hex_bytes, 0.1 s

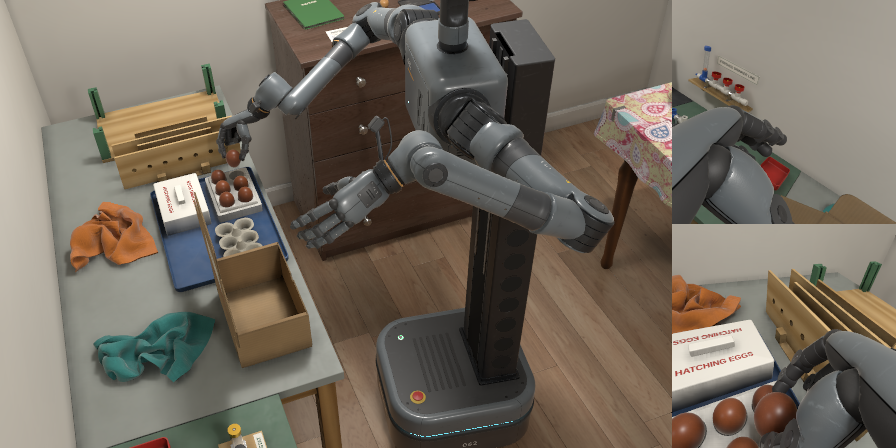R -369 1333 1735, -15 88 -44, -90 6 43, 22, tips 16 19 123, 26 69 125, 6 45 63, -13 42 57. L -98 970 1083, -75 57 34, 42 1 91, 96, tips 17 13 122, 29 -106 123, 6 -107 125, -18 -107 121. Base. Camera 1456, -4 68 73, 100 6 0

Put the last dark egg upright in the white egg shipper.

7C38128197EE807829EFB800800800800800800800800800800800800800800800800800800000800800800800800800800800800800800800800800800
